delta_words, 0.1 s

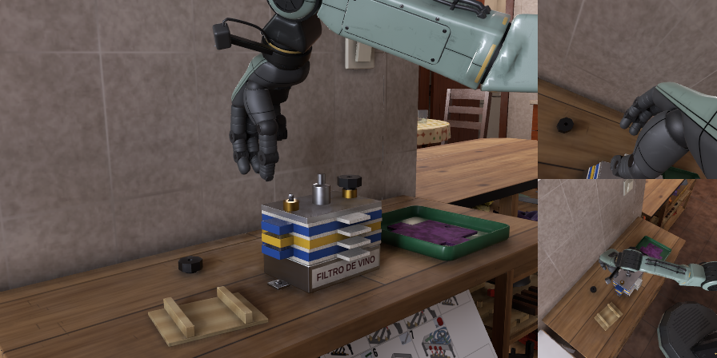R -19 129 771, 1 100 0, -36 1 93, 44, tips 19 24 148, 31 87 149, 9 88 150, -14 48 79. Camera 286, -1 19 98, 100 3 0

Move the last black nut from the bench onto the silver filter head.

R left 29 down 24 near 2 ccw 9 tipleft 1 open 1t500500500i500501500m500500500r500501499
